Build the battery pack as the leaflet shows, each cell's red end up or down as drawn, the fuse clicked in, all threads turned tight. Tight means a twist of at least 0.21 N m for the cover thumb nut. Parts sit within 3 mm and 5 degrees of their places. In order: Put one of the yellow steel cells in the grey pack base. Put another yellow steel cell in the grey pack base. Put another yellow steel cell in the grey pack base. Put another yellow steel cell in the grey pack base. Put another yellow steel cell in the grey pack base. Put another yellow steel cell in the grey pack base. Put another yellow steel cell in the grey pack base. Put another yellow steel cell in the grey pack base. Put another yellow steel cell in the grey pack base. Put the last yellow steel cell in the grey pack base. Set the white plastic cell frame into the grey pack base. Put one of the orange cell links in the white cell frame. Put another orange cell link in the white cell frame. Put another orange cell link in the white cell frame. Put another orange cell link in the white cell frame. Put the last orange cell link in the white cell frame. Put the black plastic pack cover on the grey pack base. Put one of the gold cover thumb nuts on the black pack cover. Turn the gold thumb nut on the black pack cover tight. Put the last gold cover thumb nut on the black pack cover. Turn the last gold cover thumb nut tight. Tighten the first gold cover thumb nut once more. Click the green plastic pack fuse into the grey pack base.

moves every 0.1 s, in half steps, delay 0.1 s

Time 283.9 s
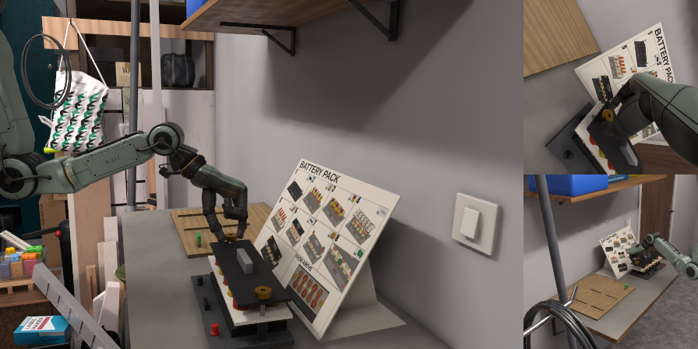C512 R482586486519591464589500546014t519534649i520580650m509553580r487550570e364554489

Ri499505500m500501504r500499506
Rm499501504r500499507
Rt501498500i500501500m499501504r500499506
Rr500500504
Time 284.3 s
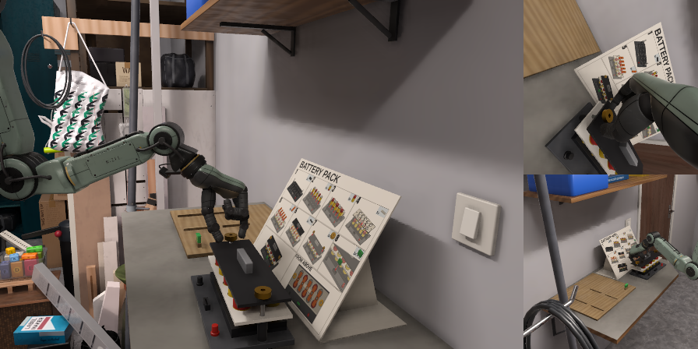C512 R482586486519591464589500546023t519527649i520585650m508554583r487549575e364554489

Rm500500503
R494498492502490503500
R491496482508478507500m500500502r500500501
R494496466512472509500m500500502
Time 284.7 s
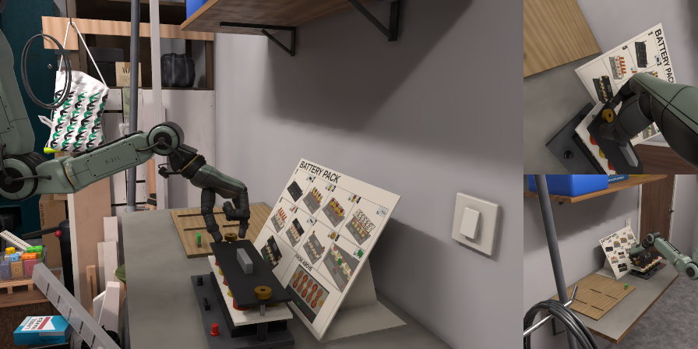C512 R482585485519592465587501549024t520527649i520586650m508554586r487549579e364554488

R501498456512470509500
R494500454512470509500m500499501
R483500458510470510500i500496500m500499501
R470500475510470510500i500495500m500499501
